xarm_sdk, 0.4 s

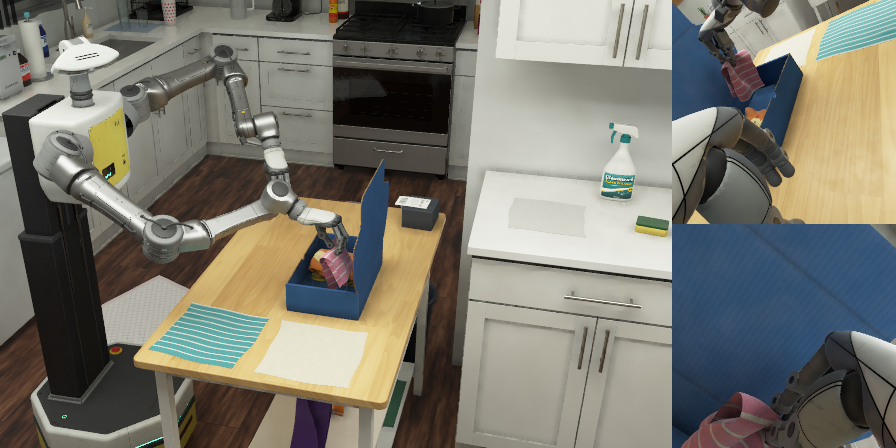R 862 -115 181, 37 -3 -93, 93 -5 37, 0, tips 16 39 135, 26 54 136, 7 57 136, -11 52 132. L 574 232 172, 0 0 -100, -57 82 0, 40, tips 14 -23 134, 25 -79 135, 7 -79 135, -11 -79 131. Base. Camera 1264 -2031 1245, -19 87 -45, 98 21 0
right.set_servo_cartesian([862.4, -114.6, 181.5, 158.3, 0.5, 86.9])
right.set_gripper_position(4)
right.move_thumb(16.5, 38.7, 135.5)
right.move_index(25.6, 53.9, 135.7)
right.move_middle(6.9, 56.9, 135.5)
right.move_ring(-11.1, 52.0, 131.9)
left.set_servo_cartesian([573.7, 231.6, 172.3, 179.9, 0.2, -145.0])
left.set_gripper_position(324)
left.move_thumb(14.0, -22.9, 134.1)
left.move_index(24.6, -78.6, 135.1)
left.move_middle(6.8, -78.7, 135.3)
left.move_ring(-11.3, -79.0, 131.1)
base.move(0.0, 0.0, 0.0)

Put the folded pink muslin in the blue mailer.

right.set_servo_cartesian([874.5, -115.3, 173.7, 158.1, 0.1, 88.5])
right.set_gripper_position(0)
right.move_thumb(18.4, 54.3, 131.3)
right.move_index(23.9, 47.8, 132.6)
right.move_middle(6.5, 52.8, 133.6)
right.move_ring(-11.1, 51.6, 131.7)
left.set_servo_cartesian([573.8, 231.6, 172.0, 179.9, 0.2, -145.0])
left.set_gripper_position(323)
left.move_thumb(14.3, -23.1, 134.1)
left.move_index(24.6, -78.6, 135.0)
left.move_middle(7.0, -79.0, 135.3)
left.move_ring(-11.2, -78.5, 131.5)
base.move(0.1, 0.1, 0.0)
